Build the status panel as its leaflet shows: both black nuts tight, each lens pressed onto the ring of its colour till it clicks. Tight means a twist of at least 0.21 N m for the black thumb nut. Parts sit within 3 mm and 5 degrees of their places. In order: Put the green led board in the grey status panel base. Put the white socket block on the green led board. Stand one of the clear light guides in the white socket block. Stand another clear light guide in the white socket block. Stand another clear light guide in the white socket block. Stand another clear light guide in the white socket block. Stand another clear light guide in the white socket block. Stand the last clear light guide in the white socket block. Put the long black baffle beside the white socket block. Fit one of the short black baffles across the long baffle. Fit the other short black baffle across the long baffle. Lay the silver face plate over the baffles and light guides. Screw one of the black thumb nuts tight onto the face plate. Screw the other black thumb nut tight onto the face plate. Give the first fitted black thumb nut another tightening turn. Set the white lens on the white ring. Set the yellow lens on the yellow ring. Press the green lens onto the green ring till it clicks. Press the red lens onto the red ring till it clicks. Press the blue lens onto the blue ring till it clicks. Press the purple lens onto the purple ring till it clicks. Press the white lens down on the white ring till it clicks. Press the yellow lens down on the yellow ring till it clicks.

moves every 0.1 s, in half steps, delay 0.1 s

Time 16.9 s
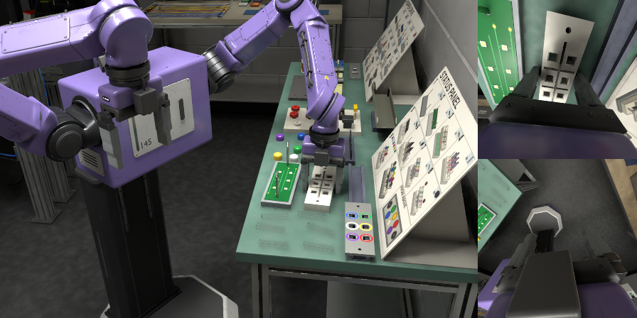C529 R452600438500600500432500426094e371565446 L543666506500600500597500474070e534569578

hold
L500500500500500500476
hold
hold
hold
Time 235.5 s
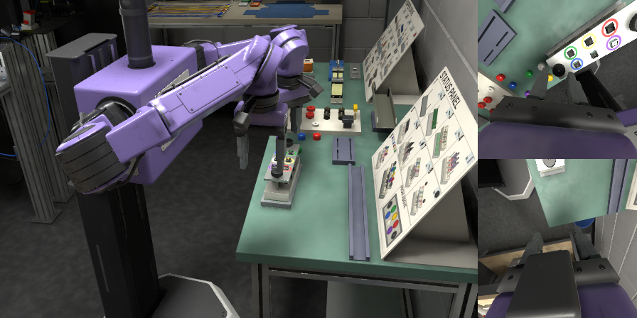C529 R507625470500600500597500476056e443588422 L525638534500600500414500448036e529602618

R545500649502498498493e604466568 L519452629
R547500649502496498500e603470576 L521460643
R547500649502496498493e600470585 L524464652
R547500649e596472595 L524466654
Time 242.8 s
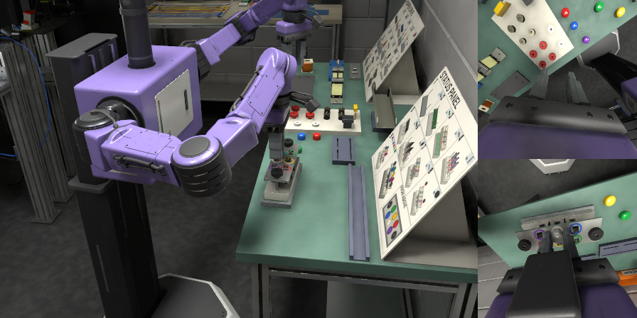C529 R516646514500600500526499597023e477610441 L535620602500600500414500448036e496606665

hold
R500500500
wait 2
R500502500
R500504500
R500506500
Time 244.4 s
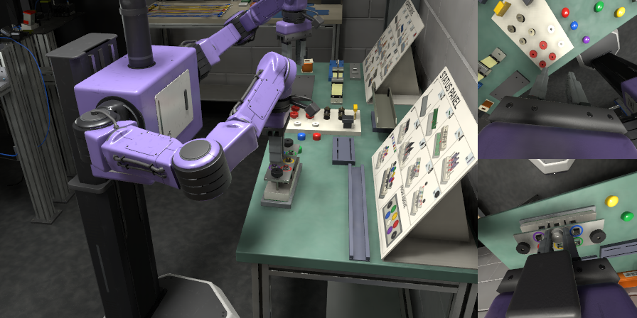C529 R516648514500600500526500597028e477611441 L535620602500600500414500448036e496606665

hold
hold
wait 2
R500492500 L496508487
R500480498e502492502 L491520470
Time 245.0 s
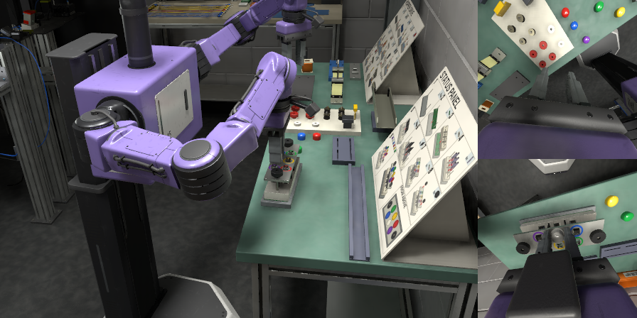C529 R516648514500600500526500597028e477611441 L535620602500600500414500448036e496606665

R499456494e498472502 L481540440500498500500
R496438485e492462497 L473558415
R490428460 L469572394500496500500
R483430432 L465578381
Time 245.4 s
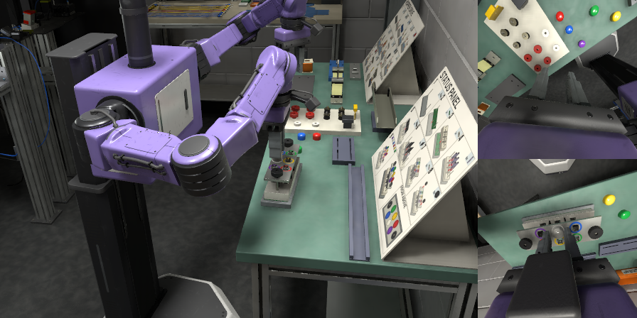C529 R516642513500600500526500597028e476606441 L532626593500600501415500447036e501606661

R474444398 L462584374500496500500
R468458373e415486425 L460586372
R465466356500500502500e400498419 L458586372498496500500
R462472350e393504424 L460586372
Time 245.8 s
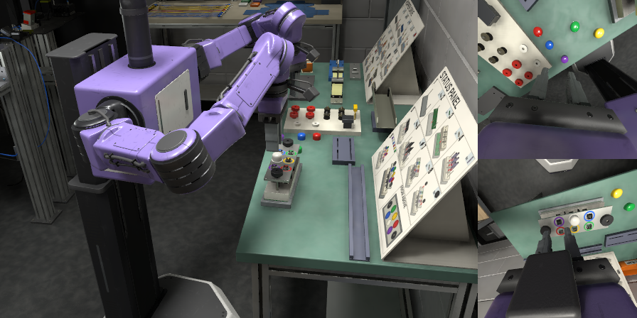C529 R512633498501600501526499597028e465603430 L527639574500600502416501446036e513606651

R462472348e388504431 L461584376498496500500
R462474348e390506442 L462580382
R463474352e394506452 L469566404498496500500
R464476360e401500464 L475548427
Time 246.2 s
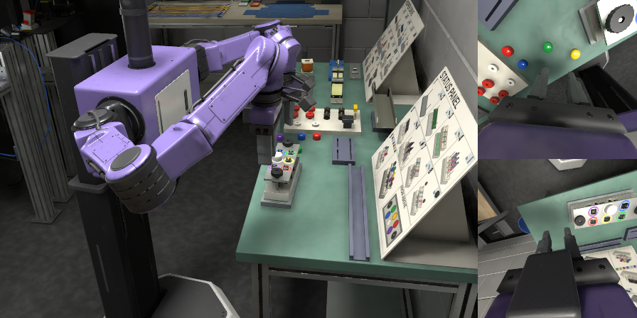C529 R507629475500600501526499597028e448604420 L521651556500600502417501444036e523609636

R470480384e415494474 L485530457
R476484413
R486490447
L500502498
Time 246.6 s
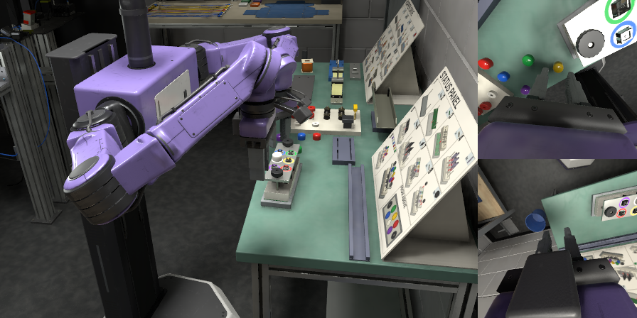C529 R503625457500600501526499597028e437603416 L519656548500600501418500443036e526610631

R498498489
hold
hold
hold
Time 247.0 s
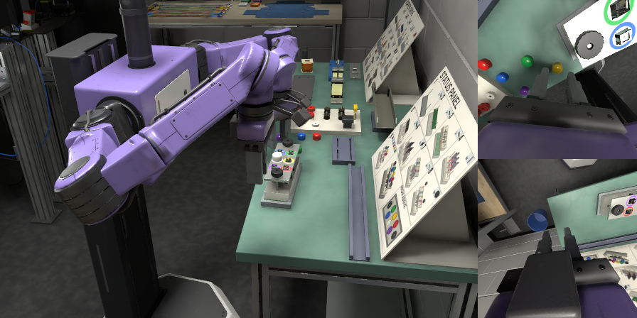C529 R502625455500600500526500597028e436603416 L519656548500600500418500443036e526610631

L500514500
L500528502
L498548502
L498556502
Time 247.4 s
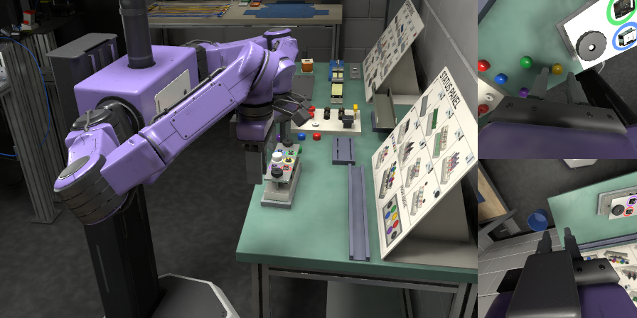C529 R502625455500600500526500597028e436603416 L519660548500600501418500443036e526612631

L498550502
L500538502
L500522500
hold
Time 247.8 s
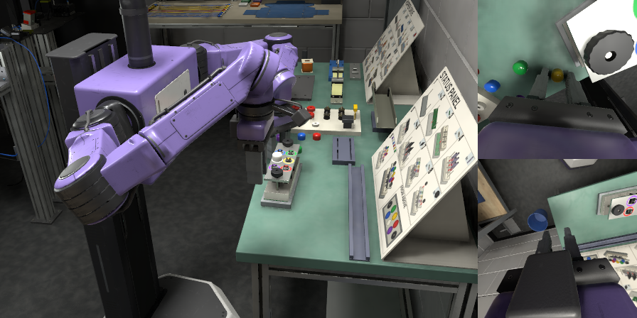C529 R502625455500600500526500597028e436603416 L519666549500600501418500443036e526616632

hold
hold
hold
L500500500500500500476
hold
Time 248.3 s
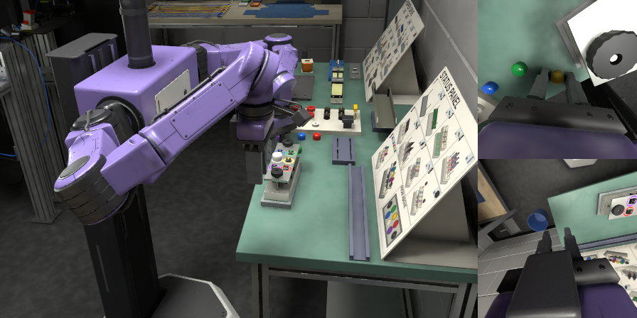C529 R502625455500600500526500597028e436603416 L519667548500600501418500443033e526616632

hold
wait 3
L500492500
L498482500
L491464492500496500500
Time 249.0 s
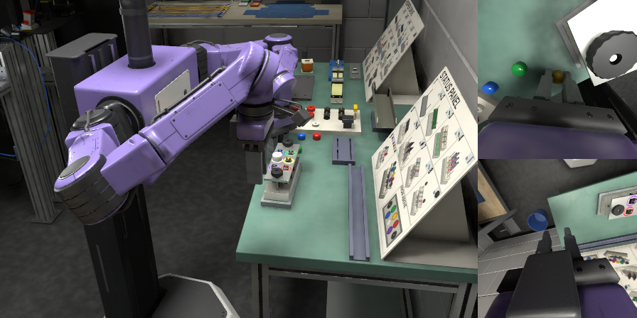C529 R502625455500600500526500597028e436603416 L519666548500600500418500443023e526615632

L481446483500492500500
L463424466500484500500e513444460
L448410449500476500500e514428437
L442402434500466500500e513418421
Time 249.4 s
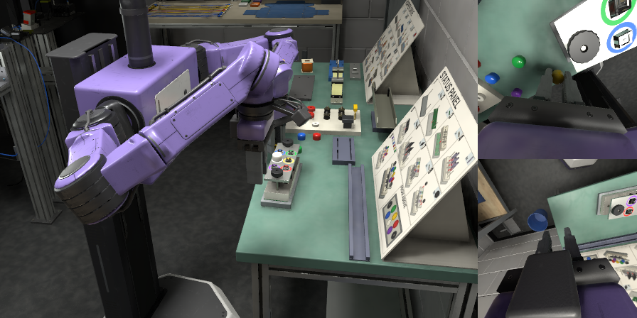C529 R502625455500600500526500597028e436603416 L515656544500600500422500438023e527608627

L442404422500460500500
L458418412500454502500
L475438407500450502500
L503462405498448500500
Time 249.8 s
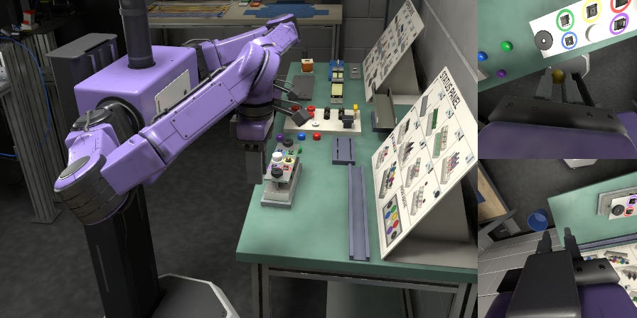C529 R502625455500600500526500597028e436603416 L507643532500600501438500422023e528595612

L531480408498446500500e495470418
L559492412498448500500e495486428
L578498420498452500500e498498437
L579502436498460500500e498502449
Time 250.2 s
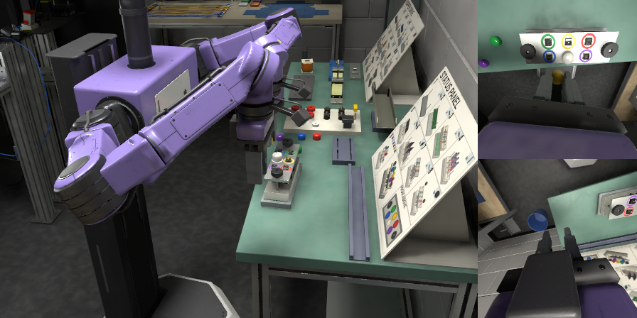C529 R502625455500600500526500597028e436603416 L514640518499600501461500408023e527590600

L566502454498470498500e498504463
L545502473
L524502488
hold
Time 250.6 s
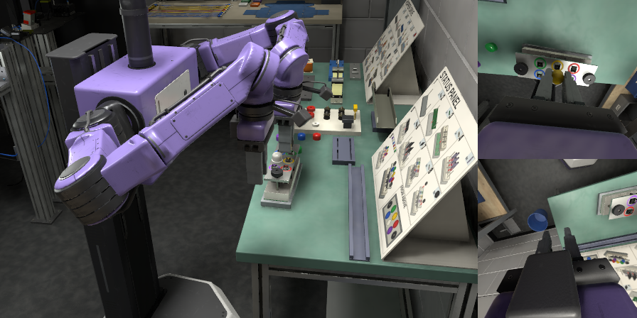C529 R502625455500600500526500597028e436603416 L522640512500600500474500404023e527591596

L504502501500498500500
hold
hold
L500512502
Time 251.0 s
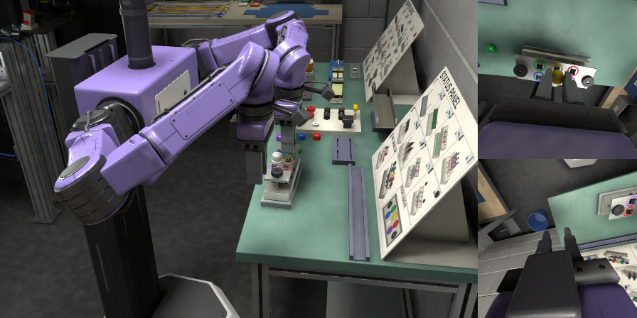C529 R502625455500600500526500597028e436603416 L523641512500600500474500403023e527591596

L500522502
L499530504500498500500
L502530502
L500522502
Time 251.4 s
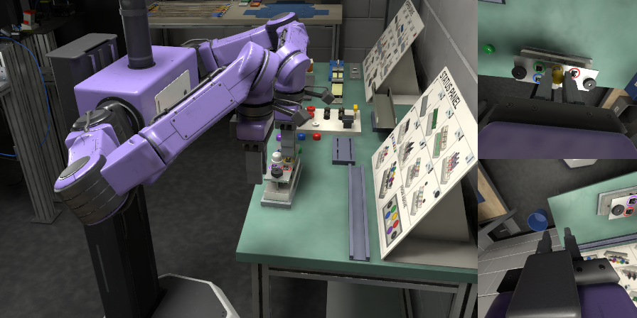C529 R502625455500600500526500597028e436603416 L523644512500600500475500403023e528593596

hold
hold
L500502500
hold
hold
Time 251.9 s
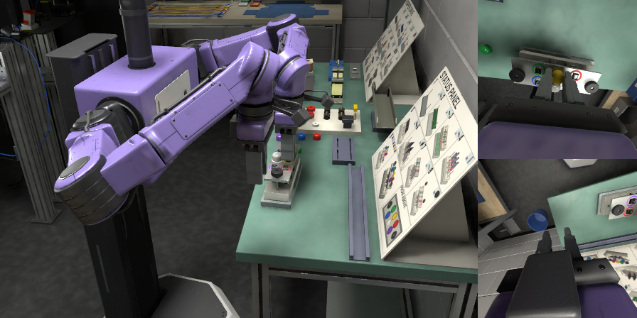C529 R502625455500600500526500597028e436603416 L523646512500600500475500403023e528593596

hold
L500502500
L500506500
L500508500
L500510500
L500508500
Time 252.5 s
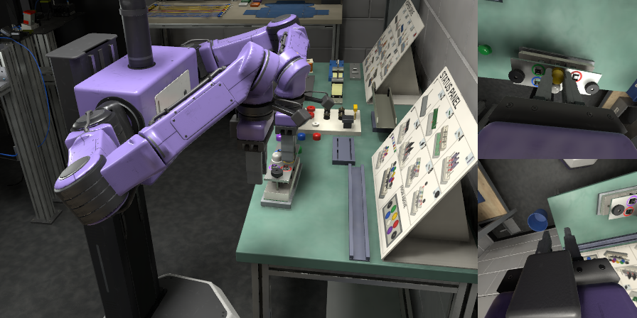C529 R502625455500600500526500597028e436603416 L523647512500600500475500403023e528594596

L500506500
L500504500
hold
hold
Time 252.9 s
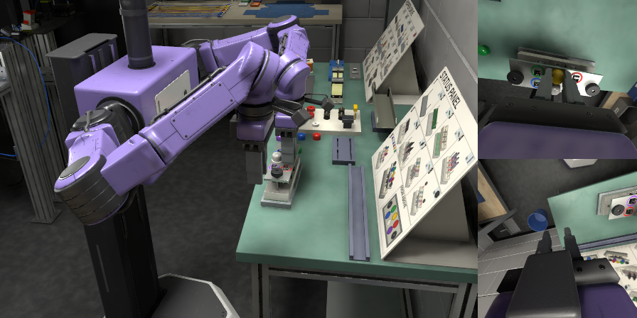C529 R502625455500600500526500597028e436603416 L523648512500600500475500403023e528594596

hold
L500500500500500500515
L500500500500500500505
hold
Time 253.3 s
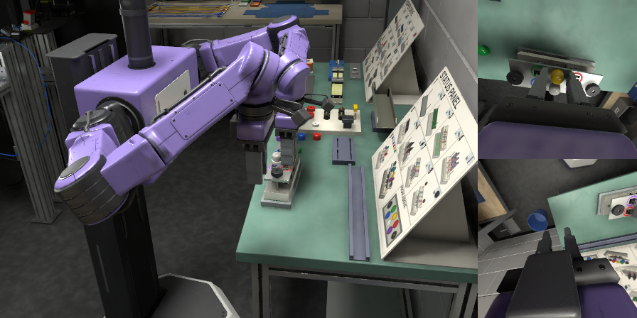C529 R502625455500600500526500597028e436603416 L523648512500600500475500403036e528594596

hold
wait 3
L500492502
L500480502
L501460504
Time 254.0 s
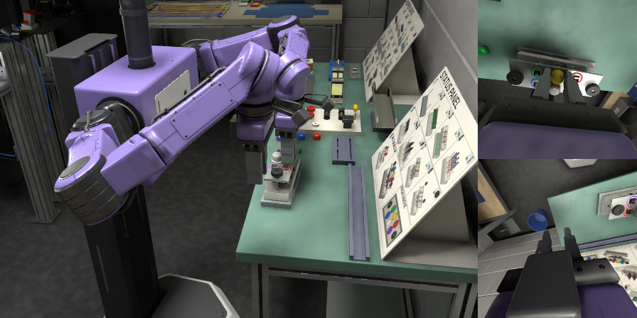C529 R502625455500600500526500597028e436603416 L523647512500600500475500403028e528594596

L502442511e492472509
L507436530e493472529
L513440555500498500503e495476554
L524460587e496486585
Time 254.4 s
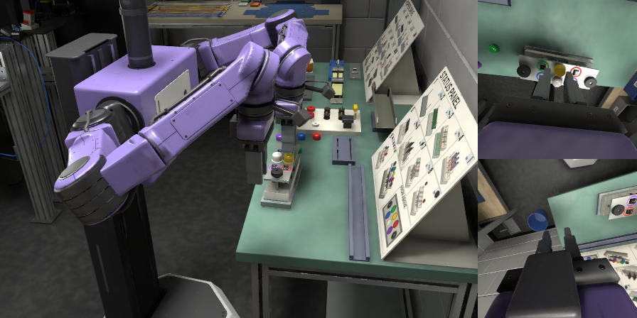C529 R502625455500600500526500597028e436603416 L524638516500600500475500403031e527590600

L532480613500496500503e496502609
L536502627500494500500
L537520634502494500500
L534546627502494500500
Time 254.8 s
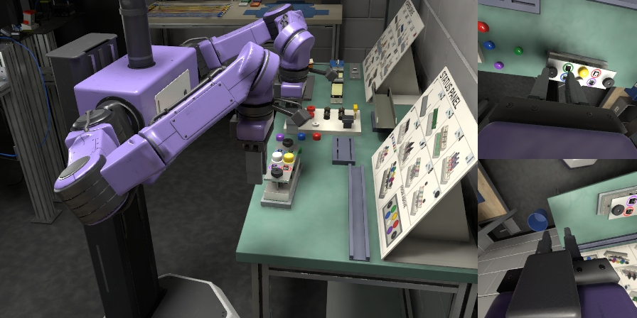C529 R502625455500600500526500597028e436603416 L529637533500600499478499402034e526591617

L531568619
L528586604502496502500e482566600
L526594591502496500505e480566588
L519584570e483560564
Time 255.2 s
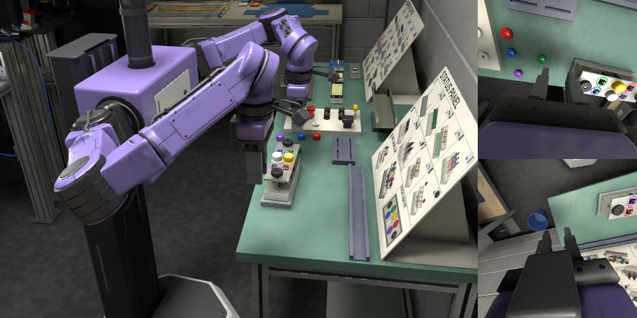C529 R502625455500600500526500597028e436603416 L533648550500600499480499402036e523599634

L512566551
L505540529502498500497
L504520515
hold
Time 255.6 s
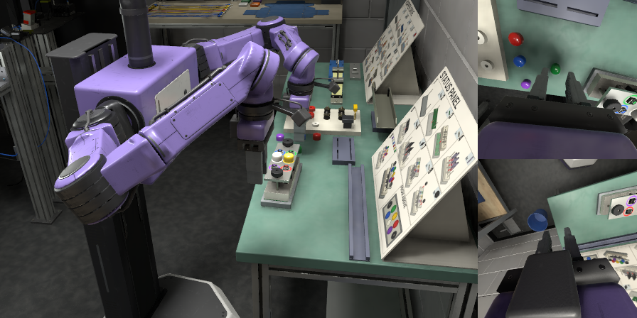C529 R502625455500600500526500597028e436603416 L535656557500600500481500402036e521605639

L502502502500500500500
hold
hold
hold
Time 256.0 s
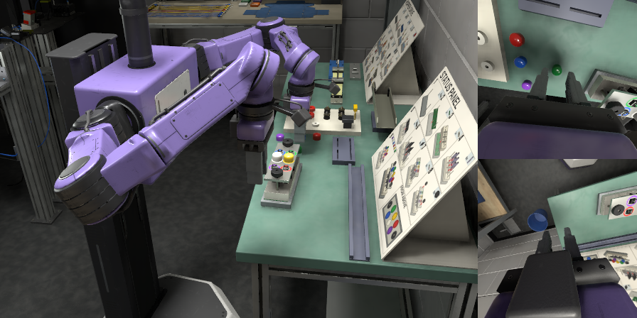C529 R502625455500600500526500597028e436603416 L535656557500600500481500402036e521605640

hold
L498514500
L498528500
L498546500
L498556500
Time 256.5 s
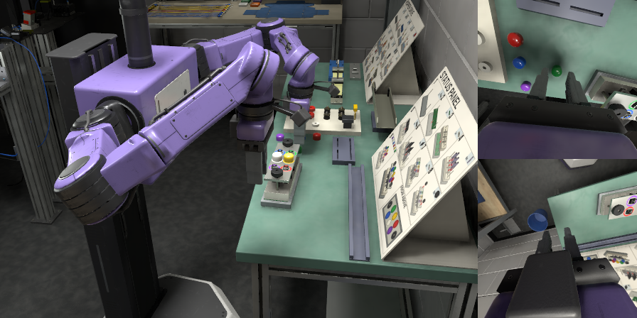C529 R502625455500600500526500597028e436603416 L535660557500600500481500402036e521606640

L498550500
L500538500
L500522500
hold
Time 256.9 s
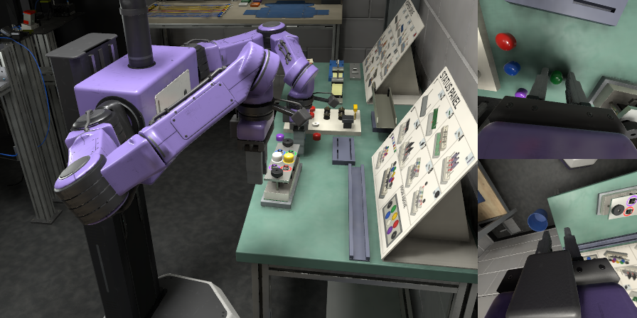C529 R502625455500600500526500597028e436603416 L535666557500600500481500402036e522609640

hold
hold
hold
L500500502500500500476
hold
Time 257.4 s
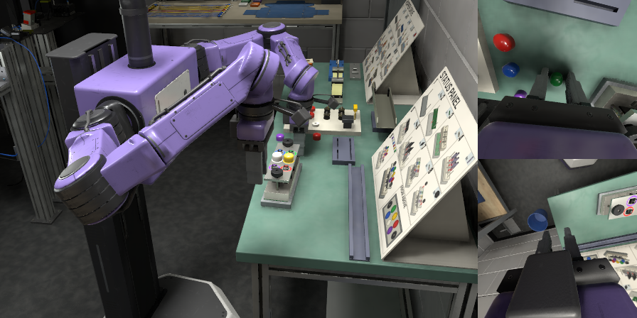C529 R502625455500600500526500597028e436603416 L535667557500600500481500402030e522609640

hold
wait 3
L498494500
L498484498
L497466493
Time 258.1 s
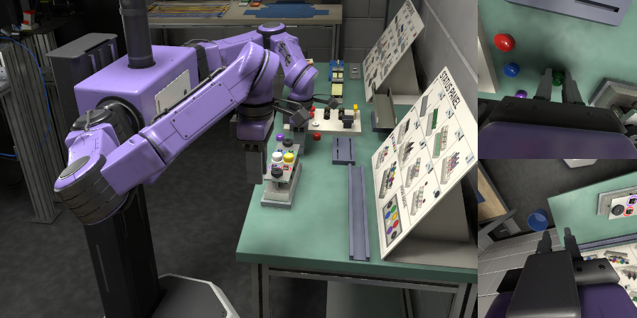C529 R502625455500600500526500597028e436603416 L535667557500600500481500402023e521609640

L496448485
L494426473500502500500e508464477
L489410456e515458460
L486400439500504500500
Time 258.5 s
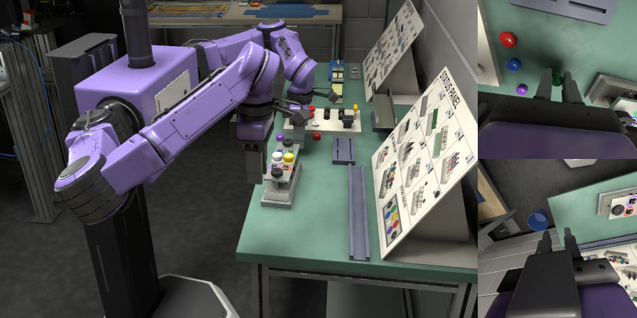C529 R502625455500600500526500597028e436603416 L534659555500600500481500402023e522604637

L480400422500504500500
L477416405500506500500
L473436390500506500500
L471462382500506500500e519466386
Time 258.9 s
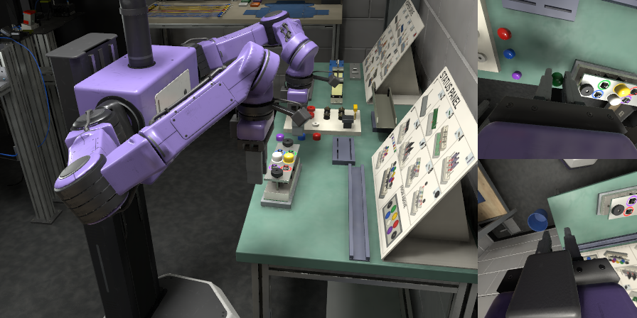C529 R502625455500600500526500597028e436603416 L531644543500600500479500402023e526595624

L471480382498506500500e515480385
L474494398e510492402
L480498424498504500500e506498428
L487500453e501496456
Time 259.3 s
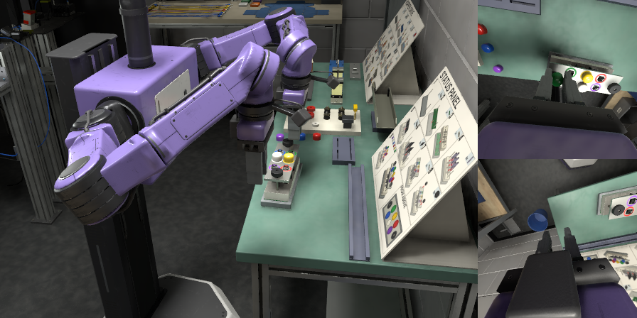C529 R502625455500600500526500597028e436603416 L527640525500600501476501403023e528592608

Le502500478
hold
hold
hold
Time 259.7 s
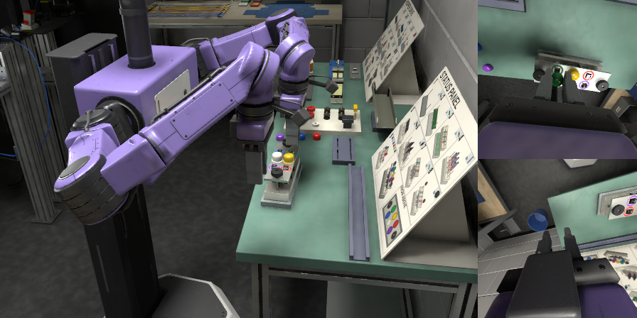C529 R502625455500600500526500597028e436603416 L526640521500600500475500403023e528592605

hold
L500512500
L500522500
L502532500
L502530500
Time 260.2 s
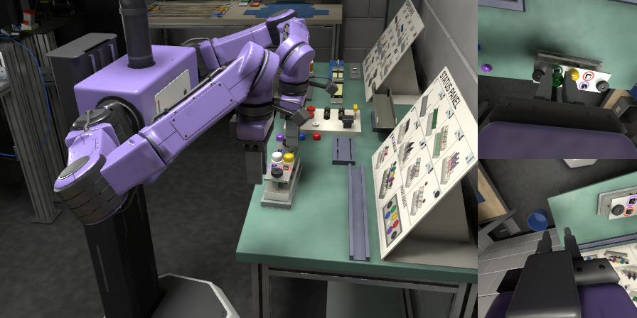C529 R502625455500600500526500597028e436603416 L526642521500600500475500403023e528593605

L502522500
L500512500
hold
hold
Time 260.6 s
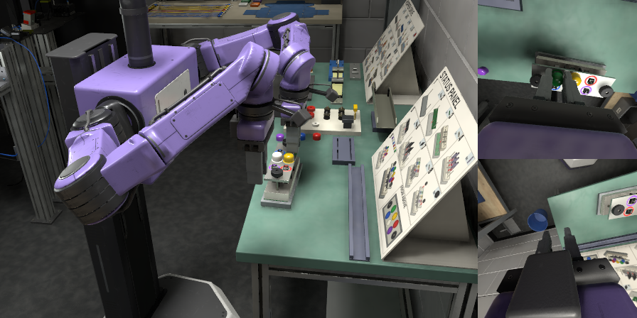C529 R502625455500600500526500597028e436603416 L527646521500600500475500403023e529594605

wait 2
L498502502
L498504502
L498506502
L500510500
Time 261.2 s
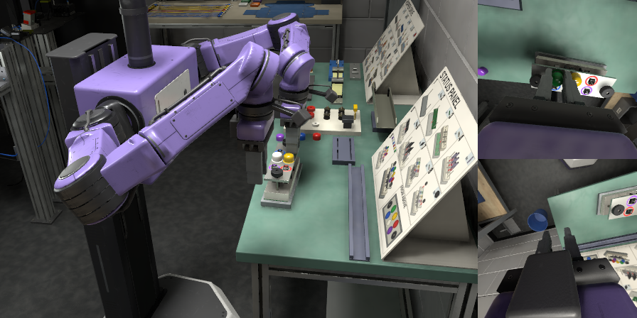C529 R502625455500600500526500597028e436603416 L526646521500600500475500403023e529595605

L500512500
L500512500
L500512500
L500512500
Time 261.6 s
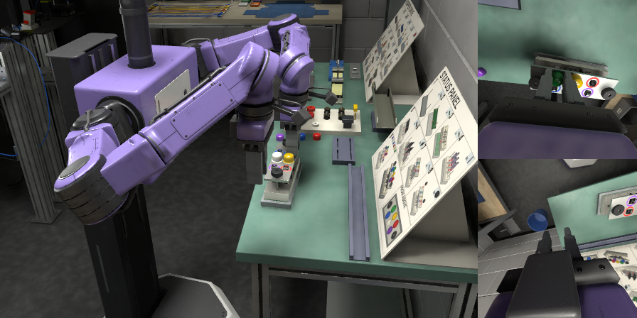C529 R502625455500600500526500597028e436603416 L526648521500600500475500403023e529595605

L500514500
L500518500
L500520500500500500500
L500520500
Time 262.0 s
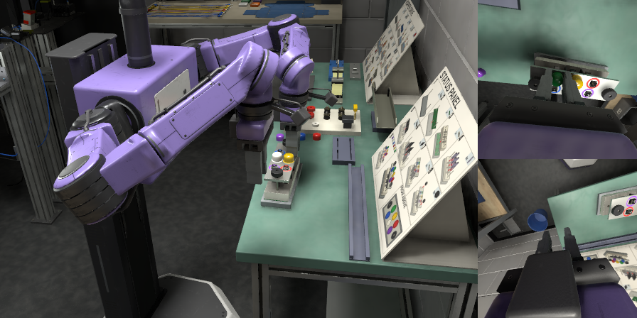C529 R502625455500600500526500597028e436603416 L526648521500600500475500403023e529596605

L500500500
hold
hold
hold
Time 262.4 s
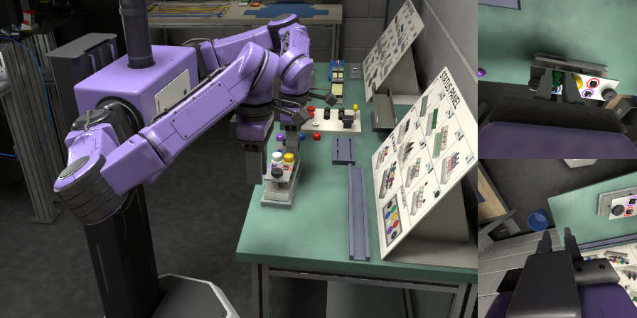C529 R502625455500600500526500597028e436603416 L526648521500600500475500403023e529595605

hold
hold
L500500500500500500514
L500500500500500500505
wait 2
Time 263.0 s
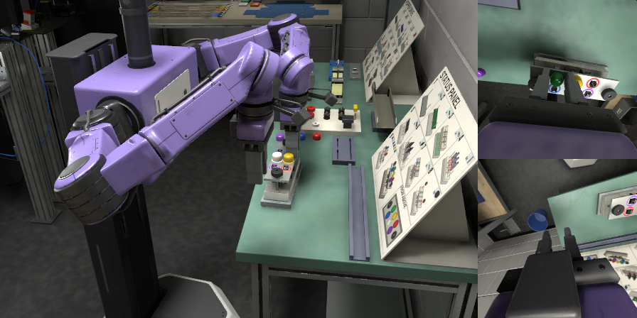C529 R502625455500600500526500597028e436603416 L526648521500600500475500403028e529595605

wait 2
L500492500
L500482502
L499460504500502500500
L503442509500504500500
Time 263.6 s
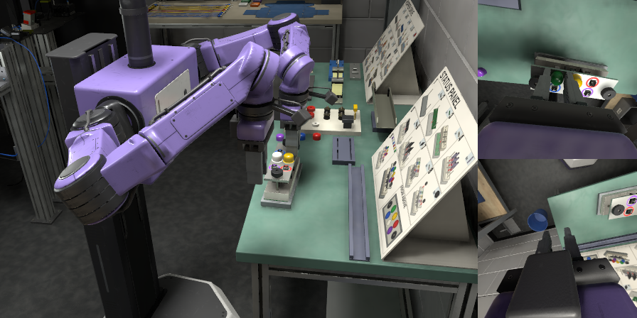C529 R502625455500600500526500597028e436603416 L526646521500600500475500403028e529594605

L512434528500512500500
L524438551500520500504e492486547
L537456581500530500500e496510576
L550476605500540500500
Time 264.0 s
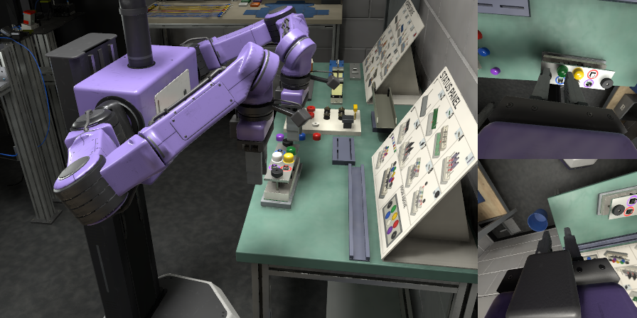C529 R502625455500600501526500597028e436603416 L529637527500600500467500406032e527591611

L555492622500546500500
L558504631500550500503
L558516631502550500500
L558532629502550500500e471556605
